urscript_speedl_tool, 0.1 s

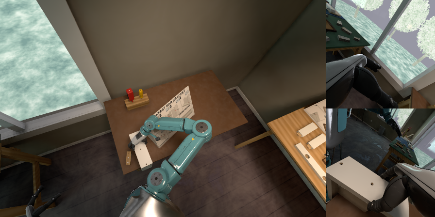R -79 982 223, 8 98 -17, -91 1 -40, 70, tips 14 7 125, 21 92 128, 4 92 125. L -506 894 -36, 34 31 89, 94 -21 -28, 96, tips 15 10 124, 21 -102 125, 4 -103 125. Base. Camera 1910, 7 89 45, 100 -7 0

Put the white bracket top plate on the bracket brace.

speedl(in_tool([-0.001, 0.001, 0.026, 0.00, 0.00, 0.00]), a=5) # right
rq_move(109) # right
set_thumb([-0.003, -0.041, 0.010]) # right
set_index([-0.001, 0.026, 0.000]) # right
set_middle([0.000, 0.012, 0.000]) # right
speedl(in_tool([0.000, 0.000, 0.000, 0.00, 0.00, 0.00]), a=5) # left
rq_move(0) # left
set_thumb([0.000, 0.000, 0.000]) # left
set_index([0.000, 0.000, 0.000]) # left
set_middle([0.000, 0.000, 0.000]) # left
set_base([0.000, 0.000, 0.00])
